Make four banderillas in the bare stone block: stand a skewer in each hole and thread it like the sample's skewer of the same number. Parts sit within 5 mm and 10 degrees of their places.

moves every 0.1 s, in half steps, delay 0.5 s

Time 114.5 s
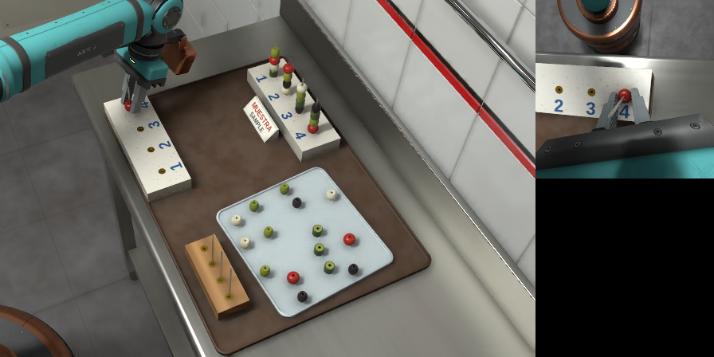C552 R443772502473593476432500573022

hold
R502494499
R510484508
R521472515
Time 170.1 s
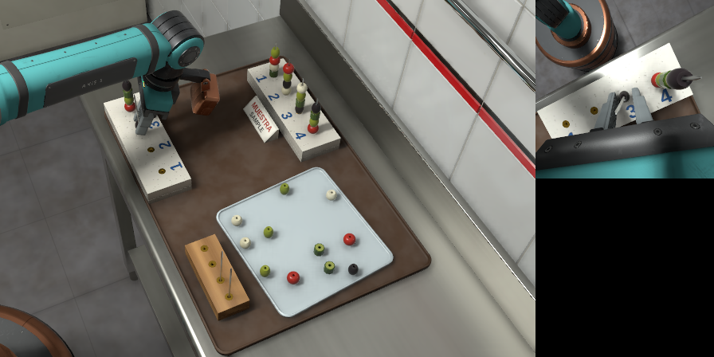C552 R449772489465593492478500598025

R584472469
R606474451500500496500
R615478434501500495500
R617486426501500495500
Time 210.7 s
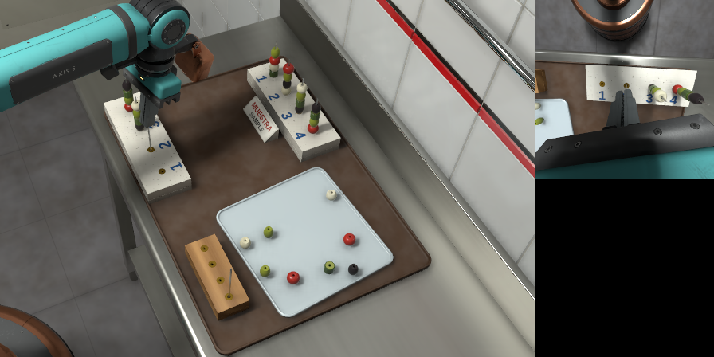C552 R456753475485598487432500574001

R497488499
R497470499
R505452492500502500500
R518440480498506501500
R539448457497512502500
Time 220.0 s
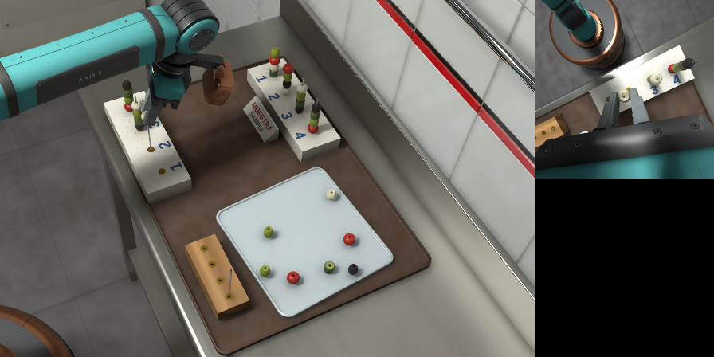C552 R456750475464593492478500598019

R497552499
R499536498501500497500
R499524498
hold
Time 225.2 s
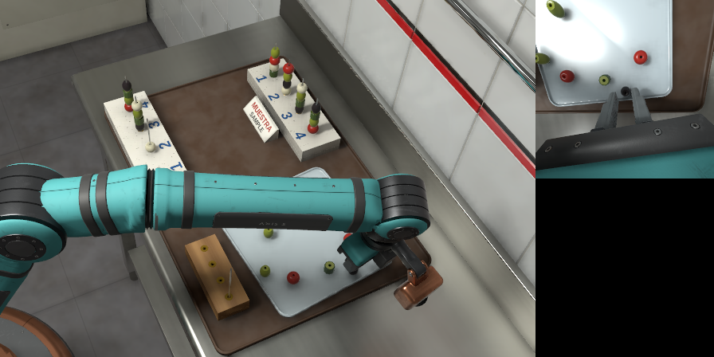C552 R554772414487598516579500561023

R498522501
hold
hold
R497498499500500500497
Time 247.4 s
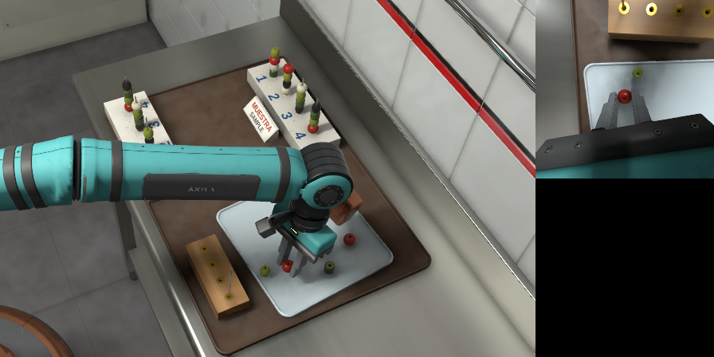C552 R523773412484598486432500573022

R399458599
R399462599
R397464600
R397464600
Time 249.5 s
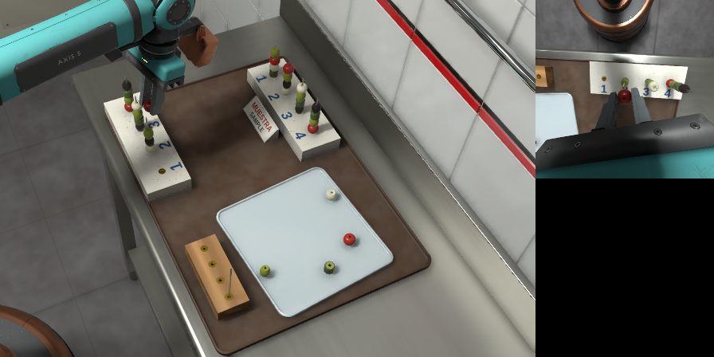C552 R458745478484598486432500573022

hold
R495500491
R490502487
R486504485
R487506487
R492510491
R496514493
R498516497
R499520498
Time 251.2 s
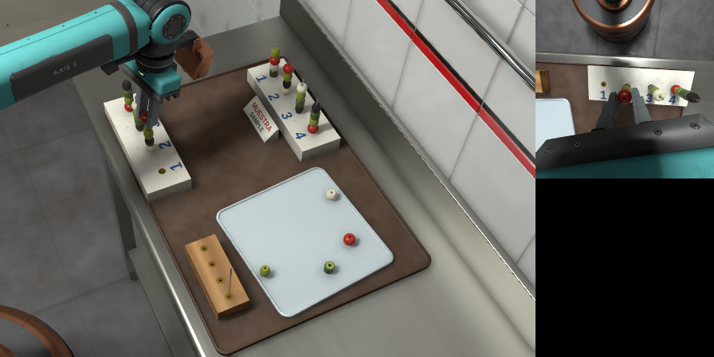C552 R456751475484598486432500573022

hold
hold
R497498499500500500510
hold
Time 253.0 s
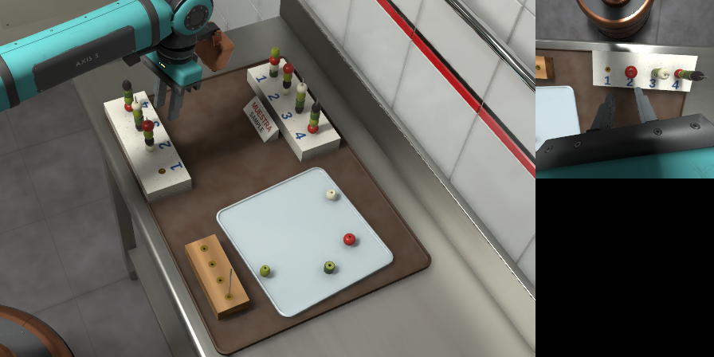C552 R466747476484598486432500573032

R546492369499500498497
R544492370
R544494370498500501497
R544494370
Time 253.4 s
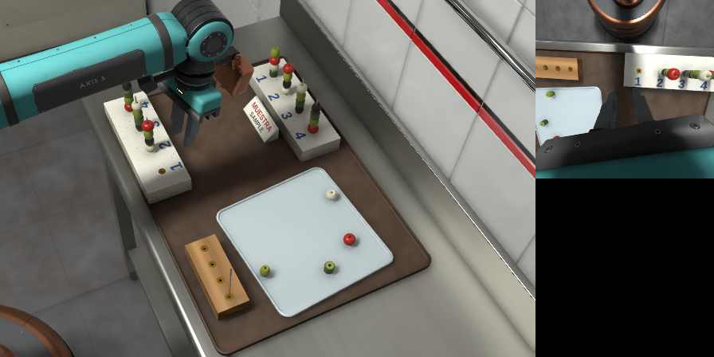C552 R475744457484598486432500574023

R546494369
R546494369
R546496371
R543500375
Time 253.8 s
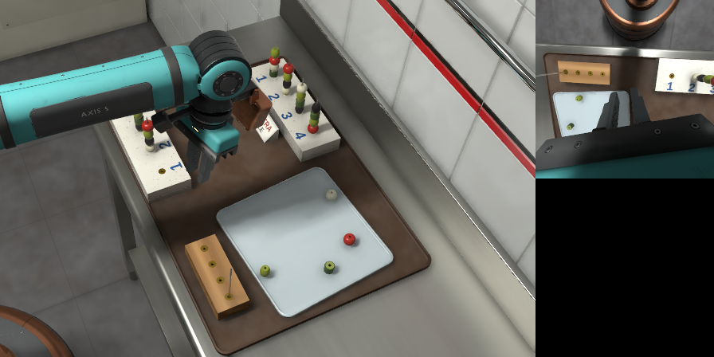C552 R483743435485598487433500574017

R537506395
R524516424
R513518457
R504512479
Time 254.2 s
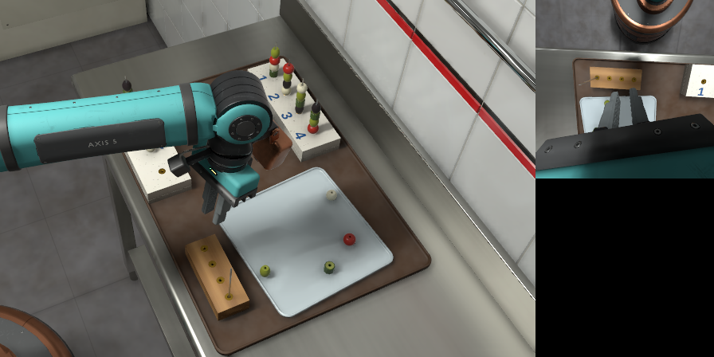C552 R491743413484598487433499574017

hold
hold
hold
hold
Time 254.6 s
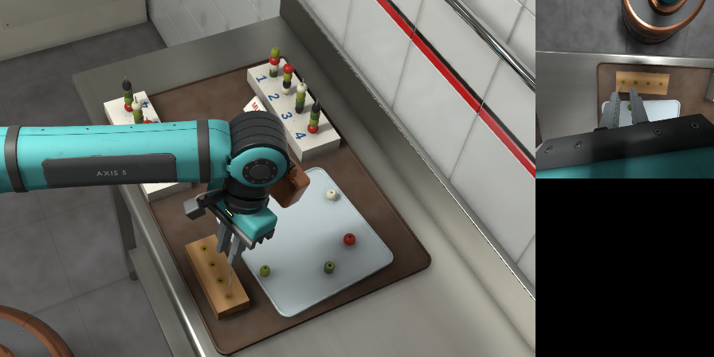C552 R497744397484598487433499574017

hold
R497496502
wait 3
R497516502
R497534502
R497544502
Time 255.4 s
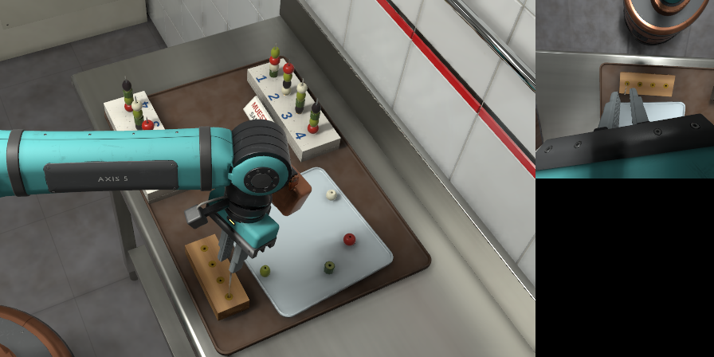C552 R498745395484598486432500574017

R498540501
R498526501
R498514501
hold
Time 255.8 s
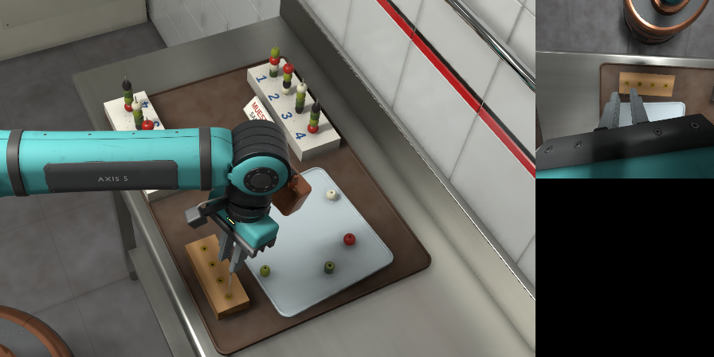C552 R498747396484598486432500574017

hold
R497498499
R497498499499500498483
hold
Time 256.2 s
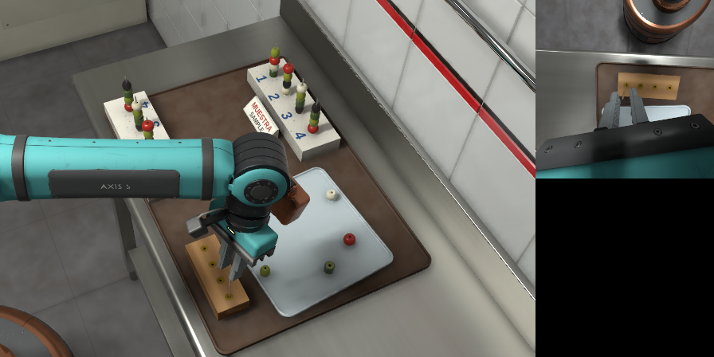C552 R498753396484598486432500574017

hold
hold
hold
hold
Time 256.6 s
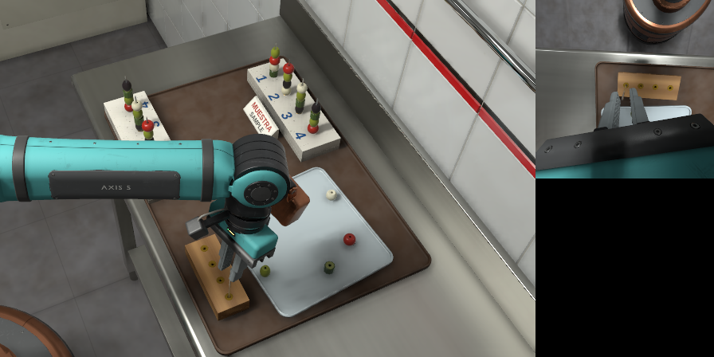C552 R498754396484598486432500574016

R497478499
R497458502
R492444510
R484444524
R466452556
R450464587
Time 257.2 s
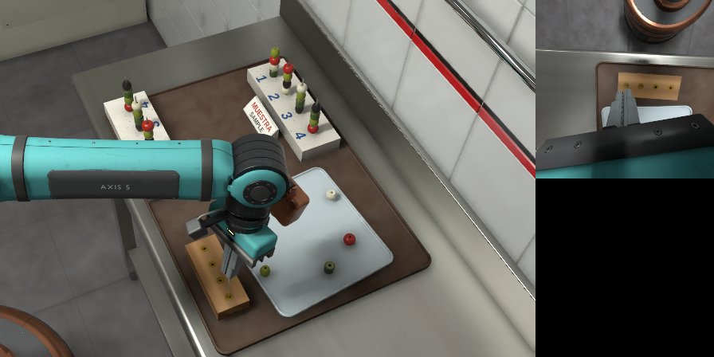C552 R498754396485598485432500574001

R438476613
R433484621
R432490623
R431494624503500501500
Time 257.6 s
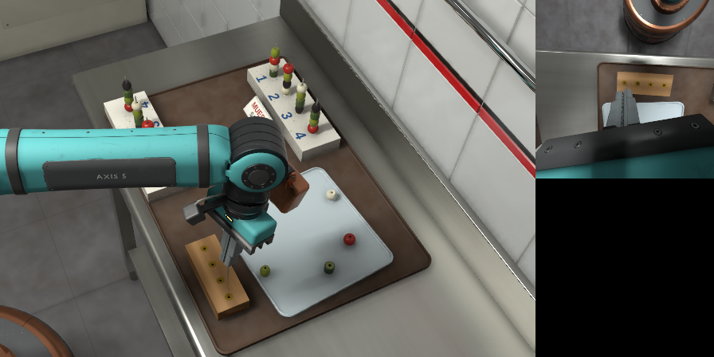C552 R497746398485598485432500574001

R431496624
R431496624
R432500626
R432502626
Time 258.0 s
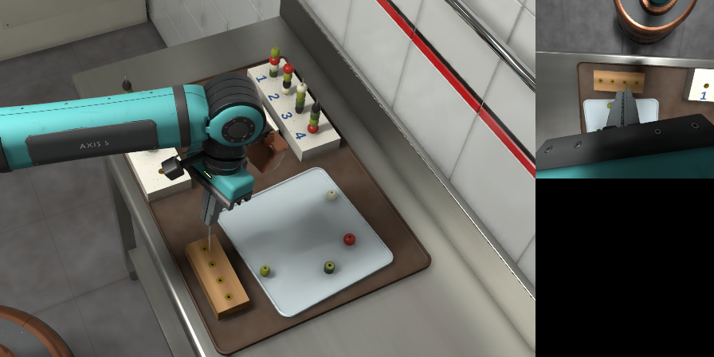C552 R487742416485598485432501574001

R432506623
R436510614
R449516590
R465518561
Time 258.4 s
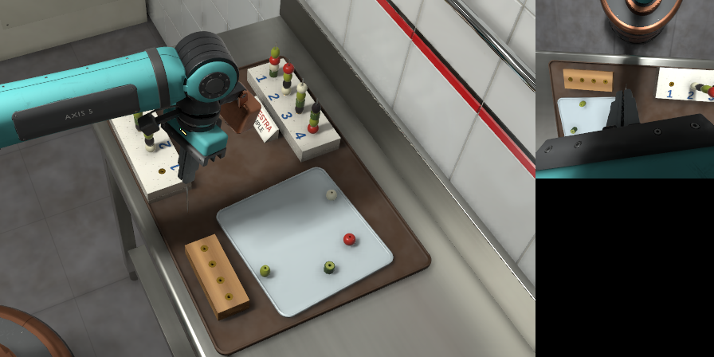C552 R477741437485598486432500573001

R480514533
hold
hold
hold
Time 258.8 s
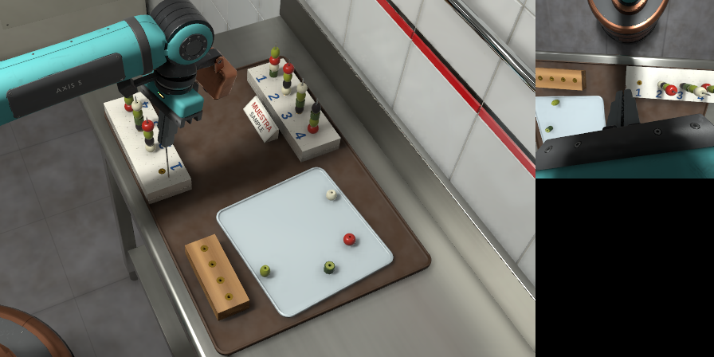C552 R466743457485598486432500573001

hold
hold
hold
R501498497
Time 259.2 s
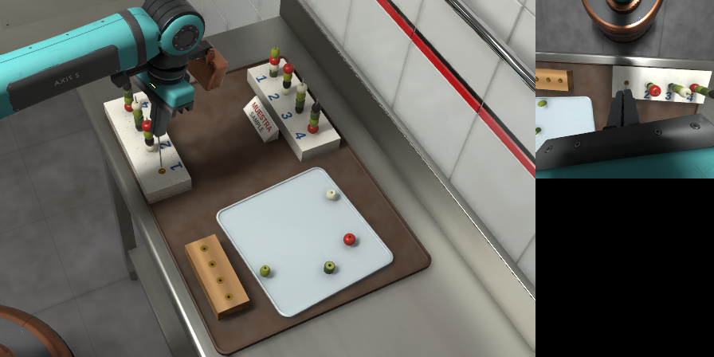C552 R463745463485598486432500574001

hold
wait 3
R496504498
R496510498
R496514498
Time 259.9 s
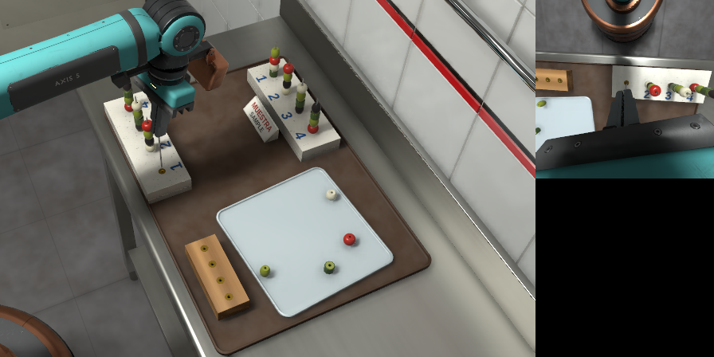C552 R463745463485598486432500574001

R497516499
R497518499
R497520499
R499522498
R499522498
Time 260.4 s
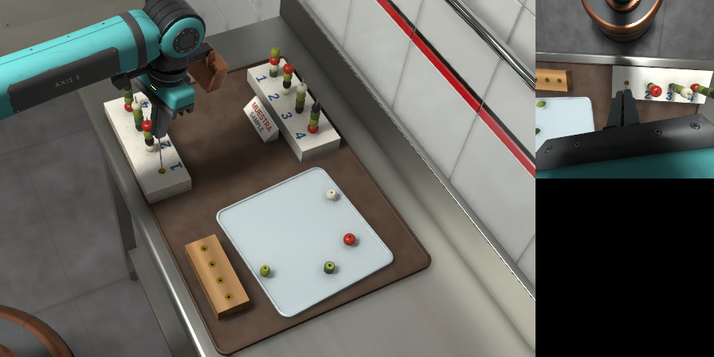C552 R463746462485598486432500574001

R499518498
R497512499
R497506499
hold
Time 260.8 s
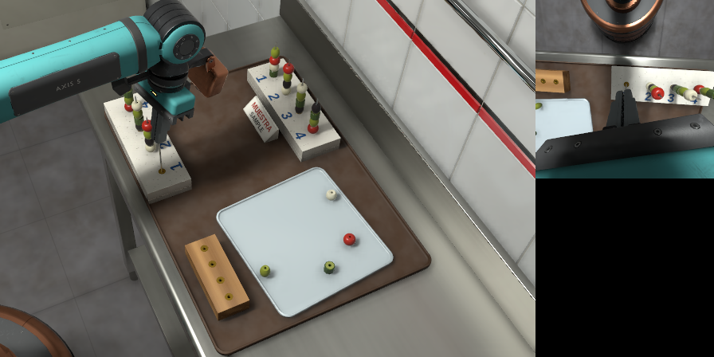C552 R463750462485598486432500574001

hold
R499498498500500500524
hold
hold
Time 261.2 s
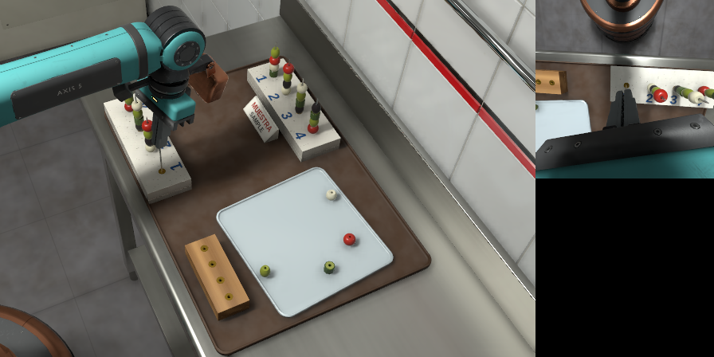C552 R463753462485598486432500574001

hold
R497496499
R497480499
R501460497
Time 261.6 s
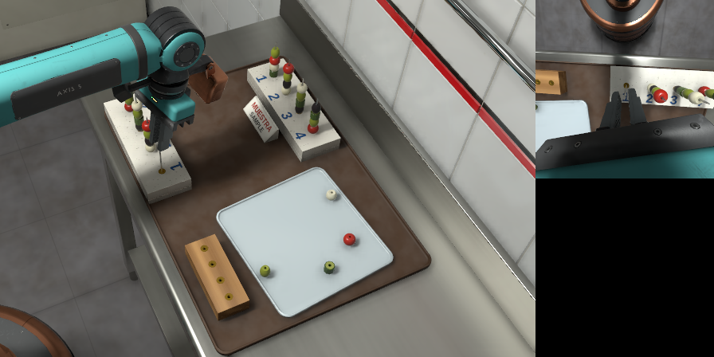C552 R463753462485598486432500574024

R514444489498502501500
R535440476498504501500
R567458459497508502500
R590480445498512504500
R607504434496514505500
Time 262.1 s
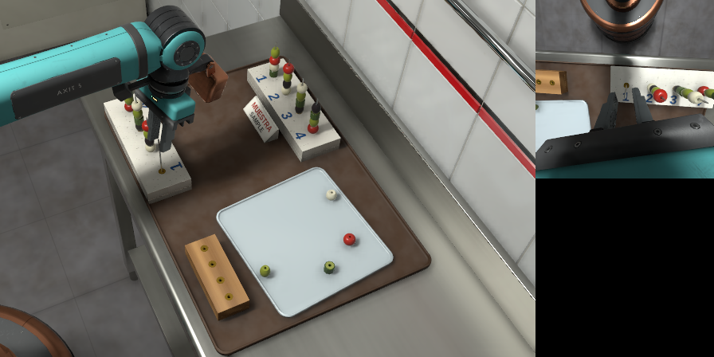C552 R463752462485598486432500574025

R613520431496514505500
R612528429496514505500
R612534429496514505500
R612538429495514503500
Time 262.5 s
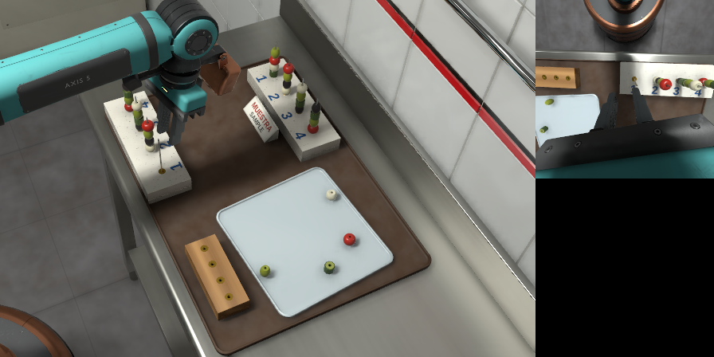C552 R470743458483598486434500576025

R610542430493514504500
R608542431495514503500
R607542434496512505500
R607544434496512505500
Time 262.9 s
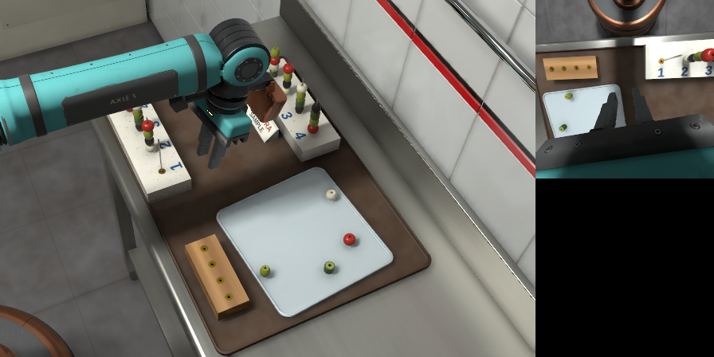C552 R489747447479597486441499581025

R607546434496512505500
R607548434496514505500
R606548435496514505500
R602548437496512505500
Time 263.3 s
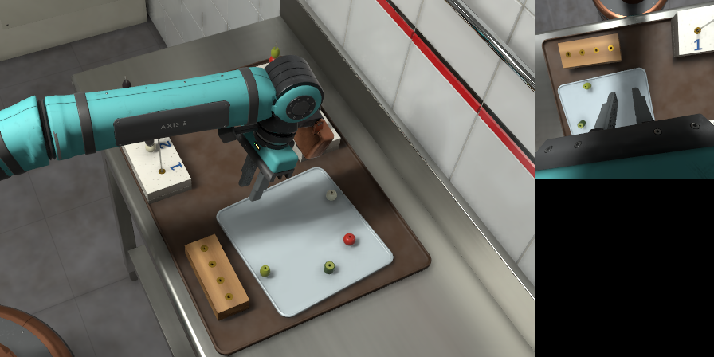C552 R508754435475596485448500585025

R594548440498512504500
R572544453
R547534469498506501500
R523520484
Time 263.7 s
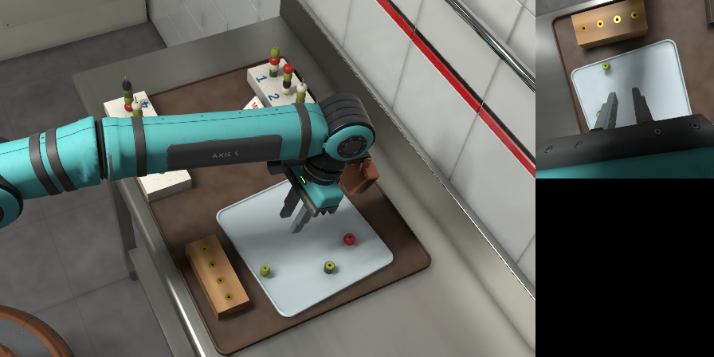C552 R526762425470594486455500589025

hold
hold
hold
hold
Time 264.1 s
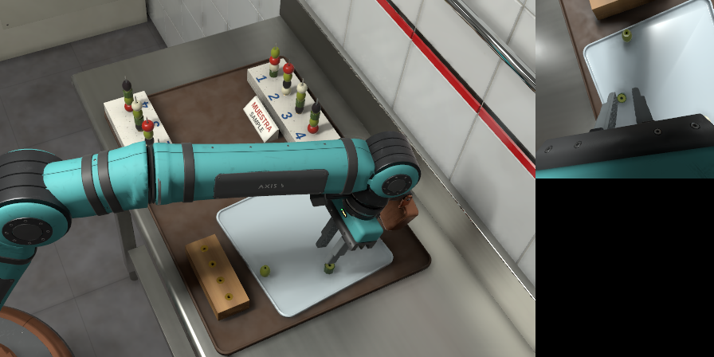C552 R541770415467593487461499592025

hold
hold
R497496502
hold
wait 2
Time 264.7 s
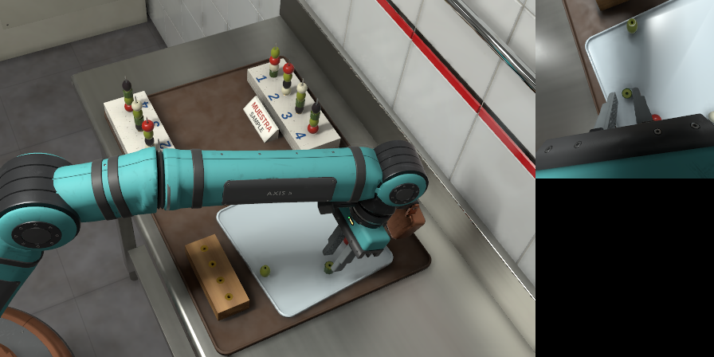C552 R544772414467593486461500592025

hold
R497514502
R497530502
R497540502
R496536500
R496524500
hold
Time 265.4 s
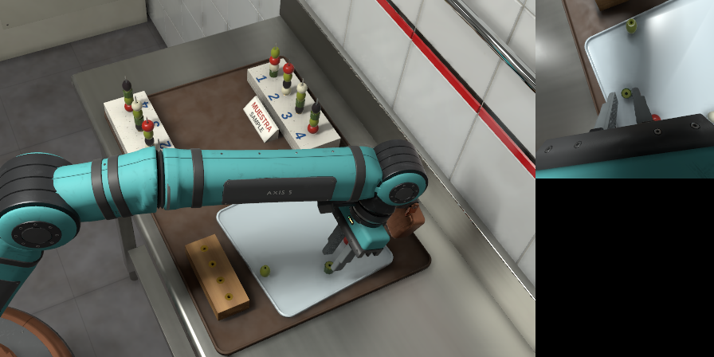C552 R543772414467593486461500592025

hold
R497498499500500500497
R497496499500500500496
hold
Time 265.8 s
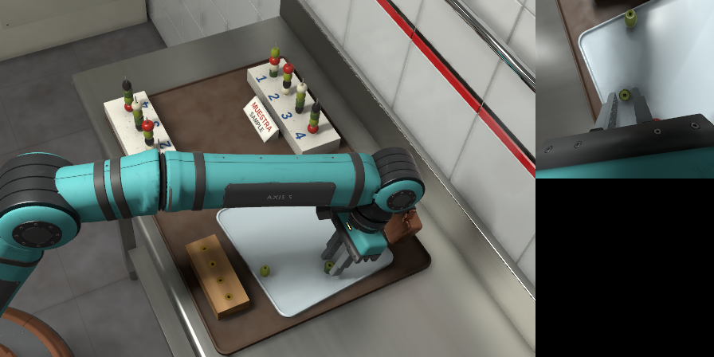C552 R543778414467593486461500592025

R497496499500500500497
hold
R497498499500500500497
hold
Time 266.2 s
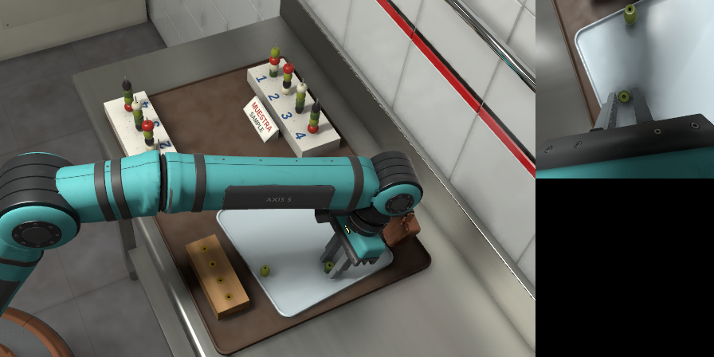C552 R543780414467593486461500592022

hold
R498496501500500500496
R498496501500500500509
hold
hold
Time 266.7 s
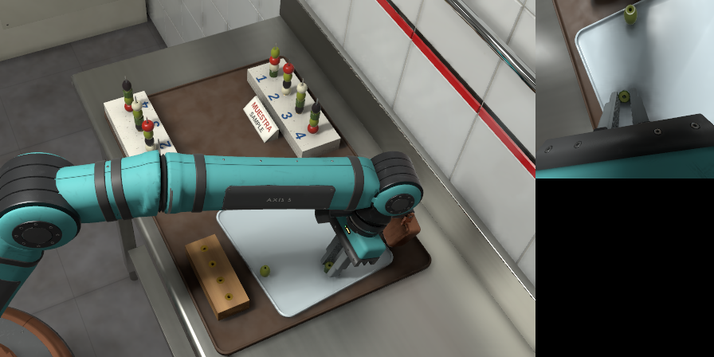C552 R543780414467593486461500592017

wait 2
R490478504
R480456510500502500500
R455434525
R430424543499504498500
R408424556500506500500
R396430564500508500500
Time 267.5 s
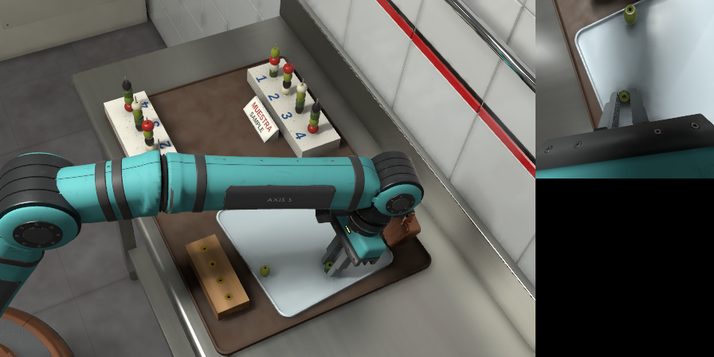C552 R543780414467593486461500592018

R391442567500508500500
R389448568500508500500
R386454570500508500500
R386458570503508501500
